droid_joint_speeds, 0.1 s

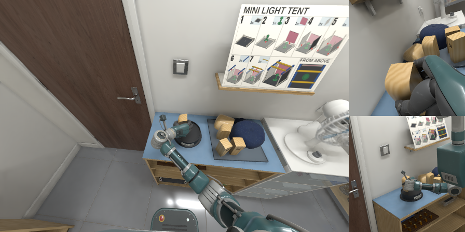R joints 20 -1 -47 87 -56 -96 147, 581 -30 145, 86 -7 -50, -3 -100 9, 53, tips 14 12 124, 21 79 125, 4 80 126, -12 80 122, -27 85 110. Torso joints 839. Base. Camera 131 3 708, 66 3 -75, 4 -100 0

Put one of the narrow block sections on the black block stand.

[0.01, 0.01, -0.02, 0.01, 0.01, -0.01, 0.01, 0.60, 0.000, 0.000, 0.000, 0.000, 0.000, 0.000, 0.000, 0.000, 0.000, 0.000, 0.000, 0.000, 0.000, 0.000, 0.000, 0.000, 0.000, 0.000, 0.00]
